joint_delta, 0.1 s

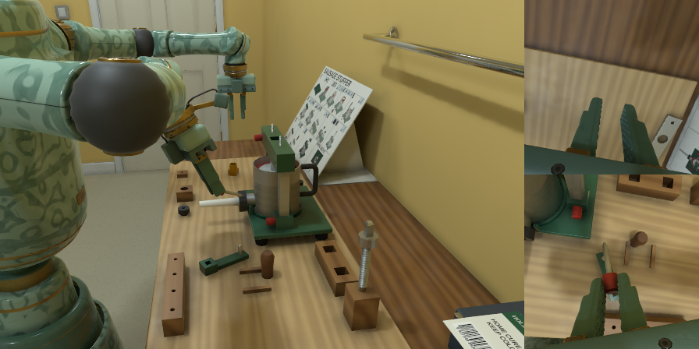R joints 99 39 -98 133 97 -111 -69, 430 -143 171, 41 -8 -91, 31 -92 22, 15. L joints 87 61 -78 88 120 -111 -29, 524 399 159, 1 0 -100, 100 -3 1, 22. Torso joints 295. Base. Camera 412 -822 485, 14 91 -39, 99 -15 -1

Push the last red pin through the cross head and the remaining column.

R485454494515373487690485 B500500500
